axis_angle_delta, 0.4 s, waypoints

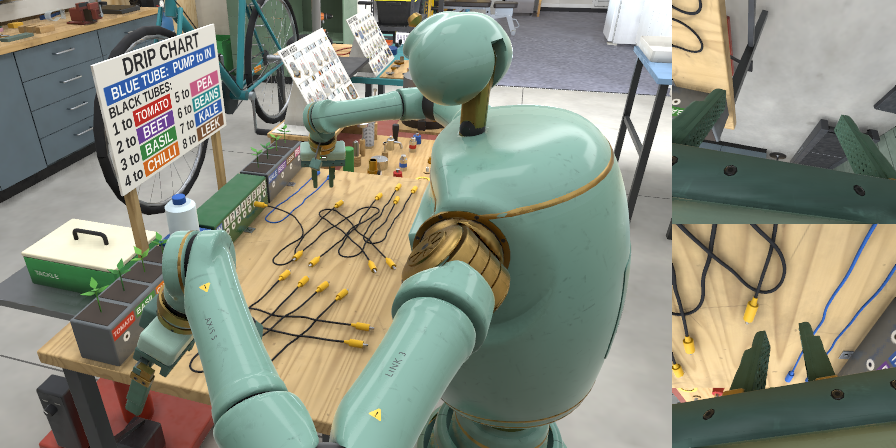R 509 -437 79, 11 -28 -95, 94 35 1, 31. L 459 360 166, 43 -1 -90, 1 100 -1, 110. Base. Camera 63 799 692, 28 -83 -49, -95 -31 -2

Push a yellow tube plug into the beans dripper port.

right position: -3.6 -3.0 -1.1; rotation: -0.02 0.01 -1.00 20.5
left position: 0.0 0.0 0.0
base: 0.0 0.0 0.0
